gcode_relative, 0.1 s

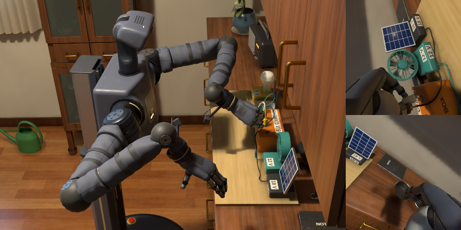R 370 -440 1129, 0 0 -100, 100 0 0, 96, tips 15 -12 123, 21 106 124, 4 106 125, -13 107 122, -28 104 102. L 530 43 1032, 58 52 -63, -65 76 3, 3, tips 17 -34 125, 16 -58 126, 6 -45 63, -11 -43 56, -22 -42 52. Base. Camera 501 -1517 2130, -16 81 -56, 99 16 -4

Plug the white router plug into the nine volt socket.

T2 G91 G1 X6.4 Y3.1 Z-1.1 A1.1 B-2.4 C0.9 S0.0
T2 M100 (ring) -0.3 -1.3 -1.2
